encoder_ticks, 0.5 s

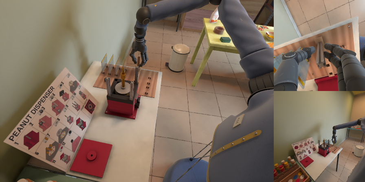R joints 126 44 -132 99 -71 22 -35, 788 -387 91, 0 0 -100, -99 11 0, 25, tips 0 -24 177, 15 24 178, -15 22 178. Torso joints 497. Base. Camera 402 451 788, 28 -61 -74, -89 -46 5
3479,2548,540,3171,1245,2299,1655,25,0,-24,177,15,24,178,-15,22,178,497,0,0,2048

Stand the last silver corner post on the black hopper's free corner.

3456,2553,544,3176,1259,2277,1662,6,0,-15,177,15,14,178,-15,11,178,498,0,0,2048
